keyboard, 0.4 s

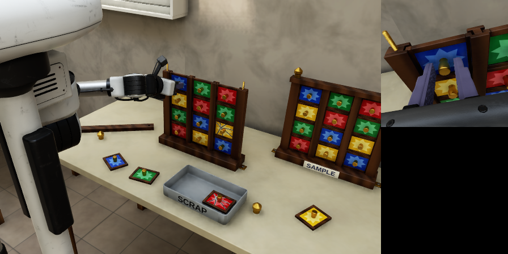R -41 436 1089, 52 29 81, 84 0 -54, 27. Base. Camera 697, 1 49 87, 100 -2 0

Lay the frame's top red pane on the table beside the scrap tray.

> a3 r2 s4 z5
